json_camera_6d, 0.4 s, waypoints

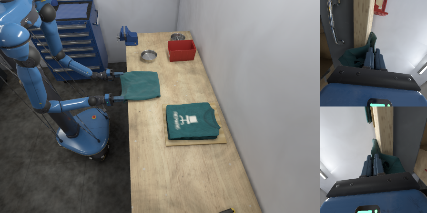R -288 -58 1368, 99 -8 10, -3 58 81, 9. L -321 -273 1521, 99 -9 10, 3 -58 -81, 7. Base. Camera 1991, 3 -58 -81
{"right": {"position": [-0.288, -0.058, 1.368], "rotation": [0.128, 0.807, -0.577, -0.032, 0.584, 0.811], "gripper": 0.009}, "left": {"position": [-0.321, -0.273, 1.521], "rotation": [-0.133, -0.808, 0.574, 0.025, -0.581, -0.813], "gripper": 0.007}, "base": [0.000, 0.000, 0.000]}

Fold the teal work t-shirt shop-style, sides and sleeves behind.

{"right": {"position": [-0.288, -0.059, 1.369], "rotation": [0.127, 0.807, -0.577, -0.032, 0.585, 0.811], "gripper": 0.009}, "left": {"position": [-0.323, -0.272, 1.521], "rotation": [-0.133, -0.808, 0.574, 0.025, -0.582, -0.813], "gripper": 0.006}, "base": [0.000, 0.000, 0.000]}
